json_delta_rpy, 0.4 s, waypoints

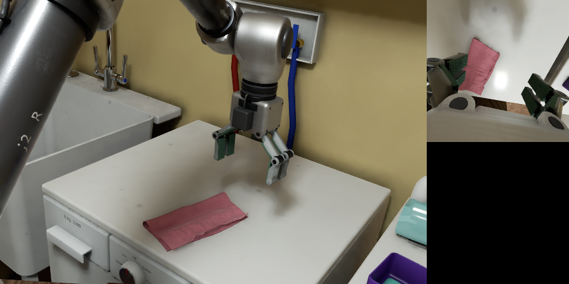R 580 452 124, 0 0 -100, 75 -66 0, 112. Camera 481 -302 524, 3 91 -42, 100 0 8

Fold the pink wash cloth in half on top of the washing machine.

{"done": true}
